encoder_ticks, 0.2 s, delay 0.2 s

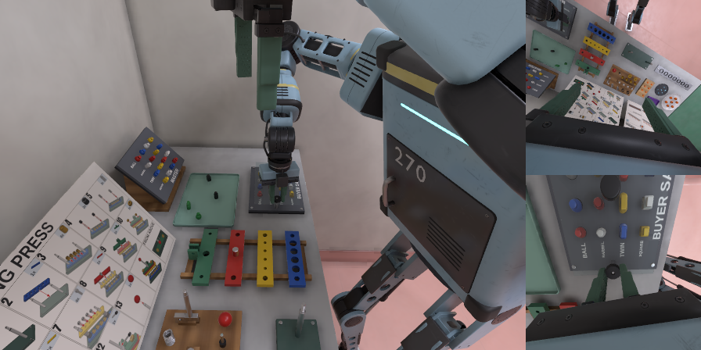R joints -54 117 29 134 62 -53 -11, 285 -316 55, 0 1 -100, -100 5 0, 23. L joints 135 4 -73 69 -69 115 -105, 433 -12 523, 0 0 -100, 0 100 0, 110. Torso joints 472. Base. Camera 512 331 632, -22 -78 -58, -97 25 2
1435,3381,2376,3573,2750,1447,1921,23,3582,2089,1212,2838,1263,3355,850,110,472,0,0,2048

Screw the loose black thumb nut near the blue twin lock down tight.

1367,3333,2468,3574,2750,1390,2512,0,3586,2088,1213,2838,1264,3357,851,110,471,0,0,2048
